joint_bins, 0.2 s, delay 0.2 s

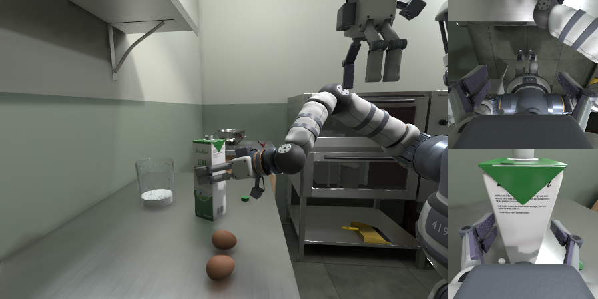R joints 133 2 44 89 -124 -78 123, 589 -127 134, 85 -45 -26, -47 -88 0, 100. L joints 164 4 66 56 -25 -115 52, 279 40 345, 0 0 -100, 0 -100 0, 120. Torso joints 443. Camera 479 507 309, 12 -98 -17, -99 -12 -1

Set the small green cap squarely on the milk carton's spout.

135 127 133 146 133 117 137 213 128 128 128 129 128 128 128 255 128
